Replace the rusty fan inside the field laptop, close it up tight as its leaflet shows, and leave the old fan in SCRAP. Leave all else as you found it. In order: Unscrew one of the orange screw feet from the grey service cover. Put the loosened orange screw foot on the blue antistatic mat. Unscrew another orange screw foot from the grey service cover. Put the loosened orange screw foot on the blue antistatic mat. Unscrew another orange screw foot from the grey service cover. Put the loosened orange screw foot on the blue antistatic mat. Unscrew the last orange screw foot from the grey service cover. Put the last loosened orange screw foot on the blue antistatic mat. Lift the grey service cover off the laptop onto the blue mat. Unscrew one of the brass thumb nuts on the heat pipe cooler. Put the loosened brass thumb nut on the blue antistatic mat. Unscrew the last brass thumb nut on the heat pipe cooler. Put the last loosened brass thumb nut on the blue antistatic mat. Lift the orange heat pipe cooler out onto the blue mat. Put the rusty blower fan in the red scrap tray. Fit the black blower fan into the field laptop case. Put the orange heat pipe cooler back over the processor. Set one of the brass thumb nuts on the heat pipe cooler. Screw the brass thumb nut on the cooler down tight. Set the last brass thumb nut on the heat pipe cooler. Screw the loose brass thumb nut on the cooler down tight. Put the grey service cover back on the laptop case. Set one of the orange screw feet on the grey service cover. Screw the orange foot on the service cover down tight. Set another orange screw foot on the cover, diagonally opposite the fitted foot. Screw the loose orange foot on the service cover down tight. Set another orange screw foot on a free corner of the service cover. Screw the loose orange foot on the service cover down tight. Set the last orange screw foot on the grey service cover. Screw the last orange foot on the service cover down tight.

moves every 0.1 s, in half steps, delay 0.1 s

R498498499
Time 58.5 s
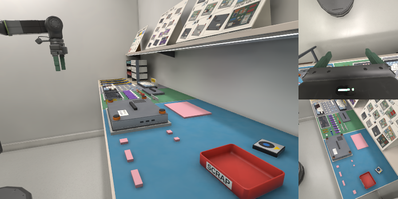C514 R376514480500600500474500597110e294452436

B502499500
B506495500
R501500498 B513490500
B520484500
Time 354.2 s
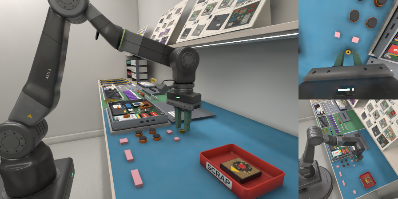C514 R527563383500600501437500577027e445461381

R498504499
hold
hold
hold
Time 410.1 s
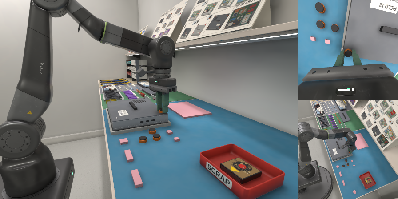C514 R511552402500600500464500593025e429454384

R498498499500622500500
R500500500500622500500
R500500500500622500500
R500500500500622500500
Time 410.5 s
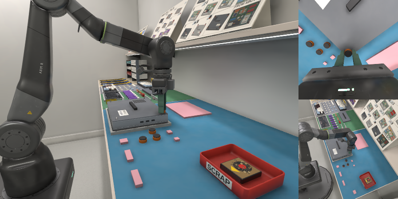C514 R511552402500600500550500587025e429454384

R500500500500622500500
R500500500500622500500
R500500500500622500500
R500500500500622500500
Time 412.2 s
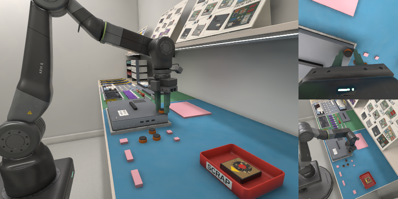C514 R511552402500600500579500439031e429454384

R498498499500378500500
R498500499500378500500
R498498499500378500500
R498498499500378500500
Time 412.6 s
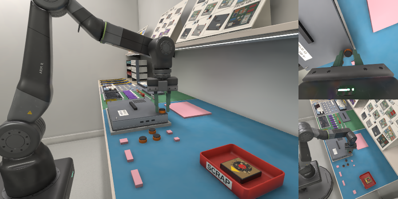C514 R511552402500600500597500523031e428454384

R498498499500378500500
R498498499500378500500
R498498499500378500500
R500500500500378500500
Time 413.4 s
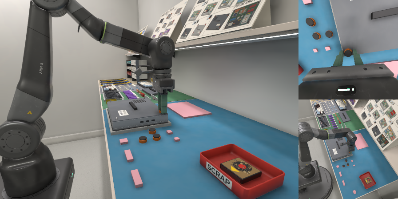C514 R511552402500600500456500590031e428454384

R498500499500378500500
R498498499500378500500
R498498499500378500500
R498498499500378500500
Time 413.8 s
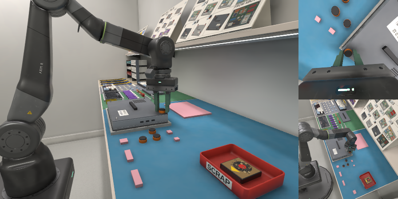C514 R511552402500600500402500522031e428454384

R498500499500380500500
R498500499500380500500
R498498499500378500500
R498498499500378500500
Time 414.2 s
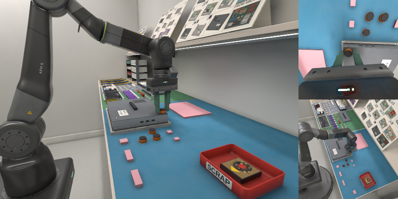C514 R511552402500600500422500438031e429454384

R500498500501378498500
R500500500501378498500
R498498499500386500500
R498498499500428500500
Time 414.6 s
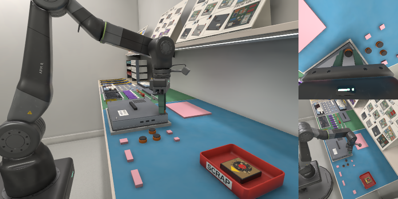C514 R511552402500600500499500400031e429454384

R498498499500472500500
hold
hold
R498500499500508500489
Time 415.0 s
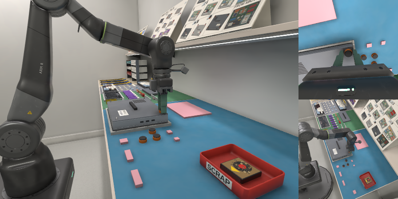C514 R511552402500600500521500402031e428454384

R498500499500520500500
R498500499500558500500
R500498500500598500500
R501498498500618500500
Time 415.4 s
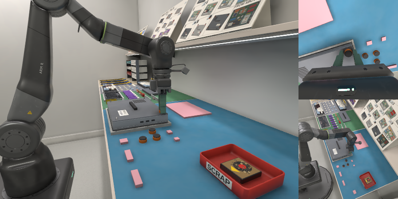C514 R511552402500600500491500400028e429454385

R500498500501622498500
R500498500501622498500
R498498499500622500500
R498498499500622500500
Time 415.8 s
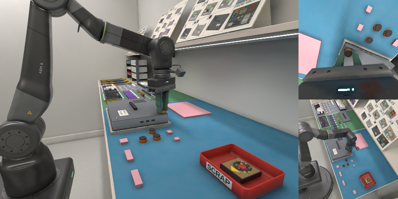C514 R511552402500600500417500444024e428454384

R500498500500622500500
R500498500500622500500
R500498500500622500500
R500498500500622500500
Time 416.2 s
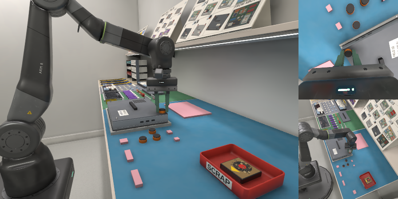C514 R511552402500600500405500530024e428454384

R500498500500622500500
R500498500500622500500
R500498500500622500500
R500498500500622500500
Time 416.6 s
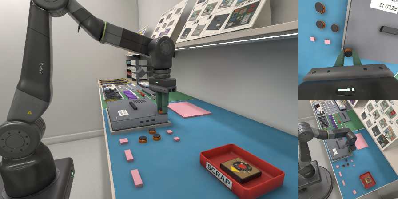C514 R510552402500600500464500593024e429454384

R500498500500622500500
R500498500500622500500
R500498500501622498500
R500498500501622498500
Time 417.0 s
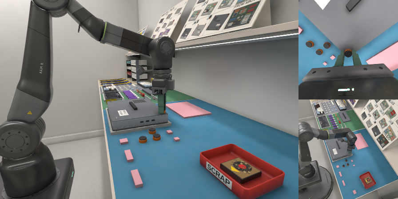C514 R510552402499600500550500587024e429454384

R500500500500622500500
R500500500500622500500
R500500500500622500500
R500500500500622500500
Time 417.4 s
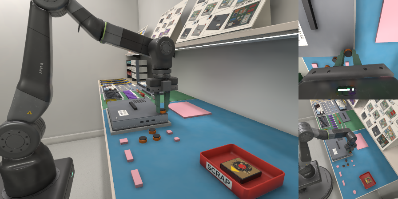C514 R511552402500600500599500515024e429454384

R500500500500624500500
R498500499500624500500
R498500499500614500500
R498500499500572500500
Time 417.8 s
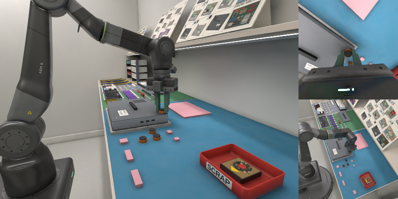C514 R511552402500600500573500432024e428454384

hold
R498500499500504500500
hold
R498498499500500500510
R498498499500494500507
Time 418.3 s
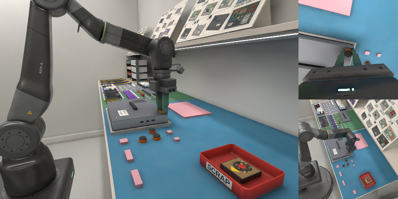C514 R511552402500600500557500418024e428454384

R498500499500480500500
R498500499500442500500
R498498499500402500500
R500498500500382500500
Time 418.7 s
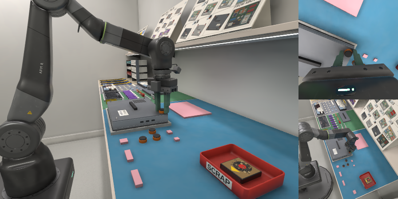C514 R510552402500600500585500447031e429454384

R500498500500378500500
R498500499500378500500
R498498499500378500500
R498498499500378500500
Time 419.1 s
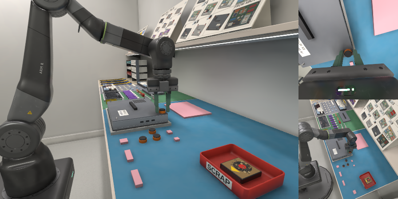C514 R511552402500600500594500533031e429454385

R498498499500378500500
R498500499500378500500
R498500499500378500500
R498500499500378500500
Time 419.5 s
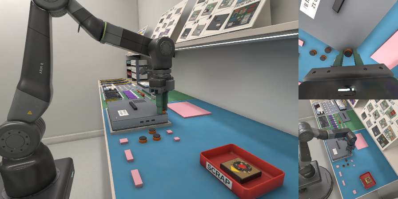C514 R511552402500600500533500594031e429454385

R498498499500378500500
R498498499500378500500
R500498500500378500500
R500498500500378500500
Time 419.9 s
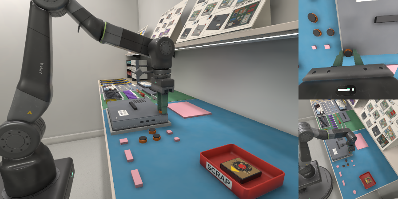C514 R511552402500600500447500585031e429454385

R498498499500378500500
R498500499500378500500
R498500499500378500500
R499500497500378500500
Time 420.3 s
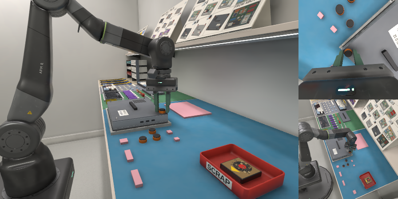C514 R511552402500600500401500511031e429454385

R499498497500378500500
R498498499500378500500
R498498499500378500500
R498498499500378500500
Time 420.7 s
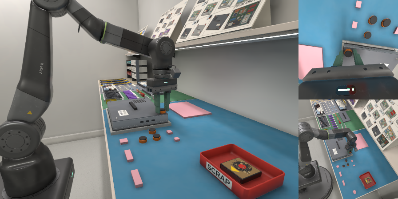C514 R511552402500600500429500429031e429454384

R498498499500380500500
R500500500500380500500
R498500499500386500500
R498498499500426500500
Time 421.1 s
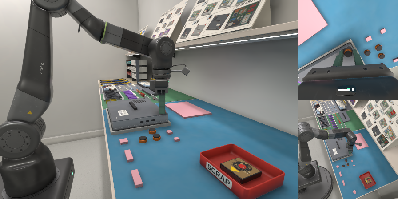C514 R511552402500600500508500400031e429454385

hold
hold
hold
R498500499502506501489
R498500499502520501500
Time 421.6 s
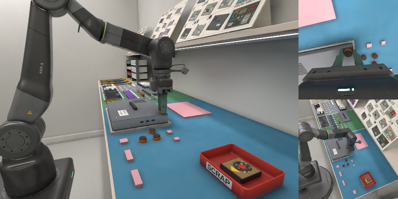C514 R511552402500600500520500402031e429454384

R500500500500558500500
R500498500500598500500
R498498499500618500500
R498498499500622500500
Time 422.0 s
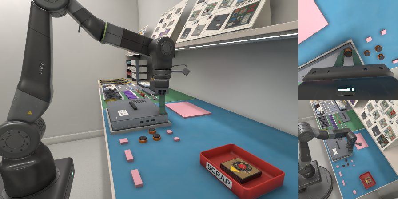C514 R511552402499600500469500405025e429454384

R498498499500622500500
R498498499498622499500
R498498499498622499500
R497498501500622500500
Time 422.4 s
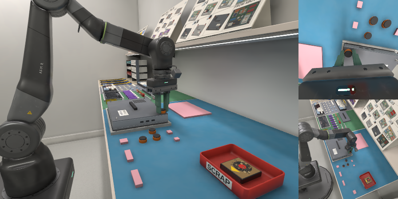C514 R511552402500600500407500464025e429454384

R497498501500622500500
R499498502500622500500
R500498500500622500500
R500498500500622500500
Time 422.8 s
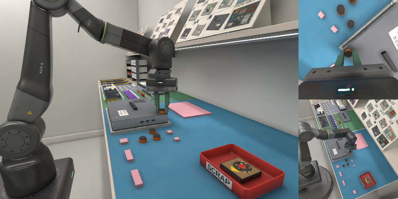C514 R510552402500600500414500551025e429454385

R500498500501622498500
R500498500501622498500
R500498500500622500500
R500498500500622500500
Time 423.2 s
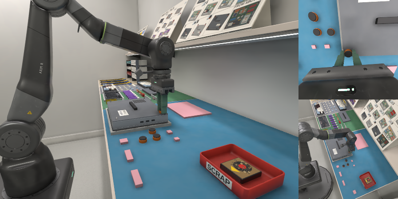C514 R510552402500600500486500599025e429454384

R500498500500622500500
R500498500500622500500
R501498498500622500500
R501498498500622500500
